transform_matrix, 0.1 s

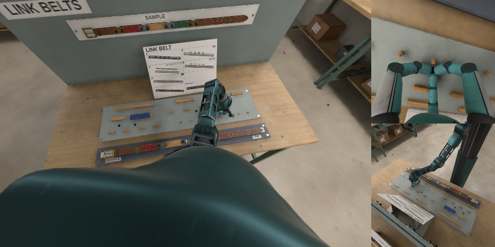R 584 -20 2, 0 0 -100, -23 97 0, 7, tips 0 -13 137, 10 6 136, -10 6 136. Base. Head 19 62. Camera 90 21 743, 44 15 -89, 33 -95 0
matrix: -0.973 -0.232 0.002 0.584 -0.232 0.973 -0.002 -0.020 -0.001 -0.003 -1.000 0.002; gripper: 0.007; thumb: 0.000 -0.013 0.137; index: 0.010 0.006 0.136; middle: -0.010 0.006 0.136
base: 0.000 0.000 0.000
head: 0.332 1.089

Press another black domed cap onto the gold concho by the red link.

matrix: -0.973 -0.231 0.002 0.584 -0.231 0.973 -0.003 -0.019 -0.002 -0.003 -1.000 0.014; gripper: 0.000; thumb: 0.000 -0.009 0.133; index: 0.004 0.003 0.132; middle: -0.004 0.003 0.132
head: 0.329 1.089
